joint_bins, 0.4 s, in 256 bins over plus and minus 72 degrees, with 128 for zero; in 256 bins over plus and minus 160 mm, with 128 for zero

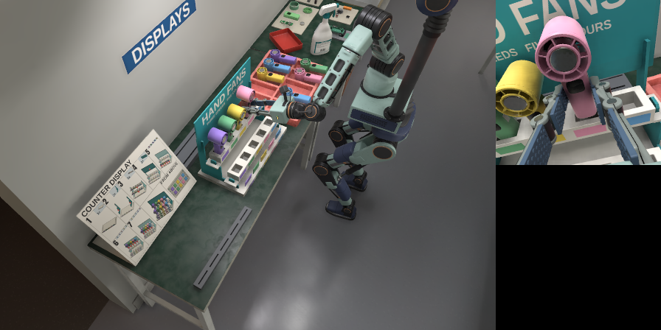R joints -70 33 1 106 -89 65 136, 449 448 212, 94 -3 -34, -3 -100 -1, 34. Torso joints 291. Base. Camera -24 1387 1266, 27 -52 -81, -89 -45 0

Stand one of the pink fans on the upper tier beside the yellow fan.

128 134 127 128 125 128 134 44 128 128 128 128
